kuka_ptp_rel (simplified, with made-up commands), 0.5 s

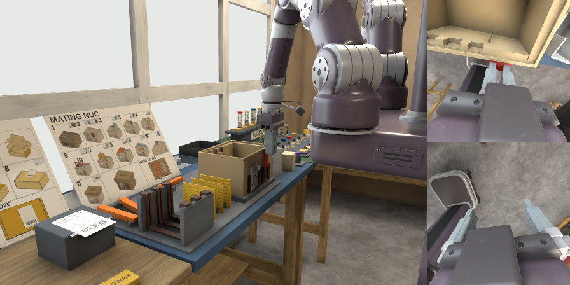R joints 70 21 31 101 0 27 -70, 183 -525 145, 0 0 -100, 0 -100 0, 94. L joints -43 32 21 98 0 28 48, 348 -80 129, 1 0 -100, 8 -100 0, 13. Torso joints 757. Base. Camera -121 855 379, 58 -78 -21, -80 -60 -1

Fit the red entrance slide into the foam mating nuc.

R: PTP_REL {A1 0.02, A2 -0.05, A3 0.02, A4 0.05, A5 0.01, A6 -0.04, A7 -0.03}
L: PTP_REL {A1 0.00, A2 4.09, A3 1.82, A4 -1.89, A5 -0.06, A6 -4.03, A7 0.07}
L: GRIP(0.0)
